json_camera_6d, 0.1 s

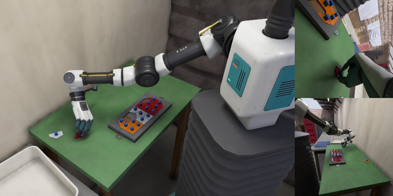R -289 147 1126, -34 88 32, 72 47 -52, 7, tips 15 31 125, 15 62 126, 6 43 74, -10 40 66, -21 39 59. Base. Camera 1726, 3 -77 -64
{"arm": {"position": [-0.289, 0.147, 1.126], "rotation": [0.608, -0.049, 0.792, 0.715, 0.466, -0.520], "gripper": 0.007, "thumb": [0.015, 0.031, 0.125], "index": [0.015, 0.062, 0.126], "middle": [0.006, 0.043, 0.074], "ring": [-0.010, 0.040, 0.066], "little": [-0.021, 0.039, 0.059]}, "base": [0.000, 0.000, 0.000]}

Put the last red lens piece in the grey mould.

{"arm": {"position": [-0.290, 0.148, 1.127], "rotation": [0.609, -0.049, 0.792, 0.715, 0.467, -0.521], "gripper": 0.001, "thumb": [0.015, 0.034, 0.125], "index": [0.016, 0.057, 0.126], "middle": [0.006, 0.044, 0.074], "ring": [-0.010, 0.041, 0.065], "little": [-0.021, 0.039, 0.059]}, "base": [0.000, 0.000, 0.000]}
